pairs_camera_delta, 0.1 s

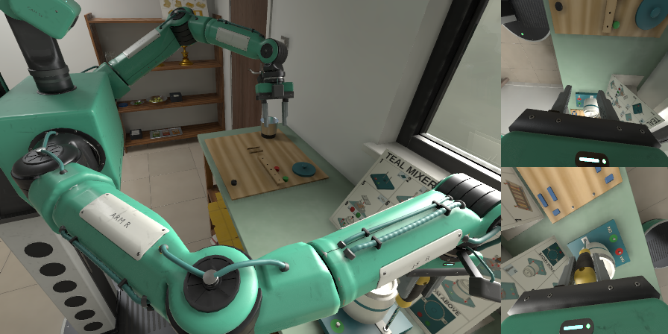R 309 231 470, -2 85 53, -100 1 -5, 32. L 80 -142 801, 6 97 24, 98 -10 18, 50. Base. Camera 647, 3 -82 -57

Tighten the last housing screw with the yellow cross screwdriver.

R: position x=+0 y=+0 z=+0 rotation rx=+0.7 ry=-20.7 rz=-14.2 grip=-32 | L: position x=+0 y=+0 z=+0 | base forward=+0 left=+0 turn_left=+0.0
